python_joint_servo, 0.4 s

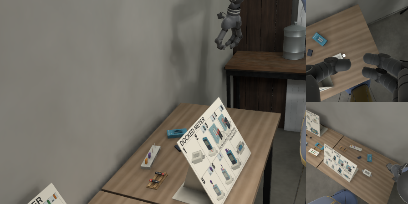R joints 159 41 -121 130 -81 35 -73, 552 -254 416, 22 -14 -97, -50 -87 1, 21, tips 0 -23 159, 15 21 160, -15 21 160. Torso joints 631. Base. Camera 170 1406 894, 40 -82 -40, -91 -40 -10
arm.servo_j([2.772, 0.714, -2.108, 2.264, -1.408, 0.613, -1.280])
arm.gripper.move(0.021)
arm.move_thumb(0.000, -0.023, 0.159)
arm.move_index(0.015, 0.021, 0.160)
arm.move_middle(-0.015, 0.021, 0.160)
torso.move(0.631)
base.move(0.000, 0.000, 0.000)

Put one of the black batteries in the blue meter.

arm.servo_j([2.778, 0.711, -2.112, 2.260, -1.407, 0.617, -1.284])
arm.move_thumb(0.000, -0.023, 0.158)
torso.move(0.601)
